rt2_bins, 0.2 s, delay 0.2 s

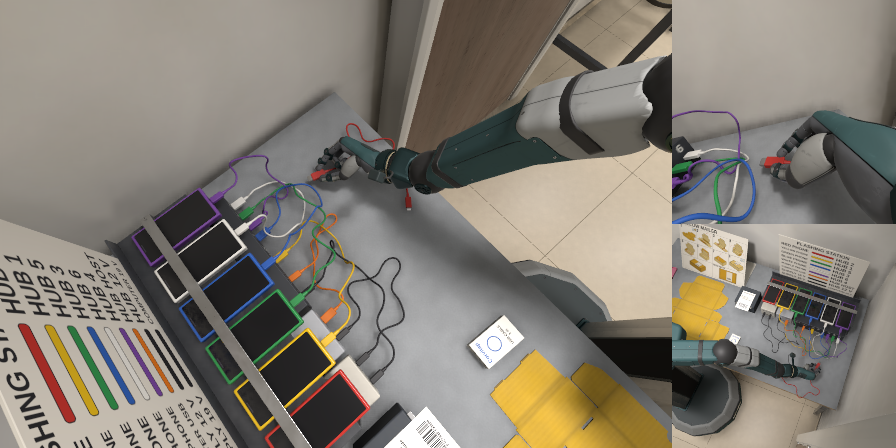R 718 332 37, 32 75 -58, 92 -40 0, 2, tips 14 36 123, 16 61 125, 7 46 63. Base. Camera 418 501 719, 27 -16 -95, -64 -77 -5

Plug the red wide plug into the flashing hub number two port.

0 127 127 122 117 133 133 255 128 128 128 128 128 128 128 128 128 128 128 128
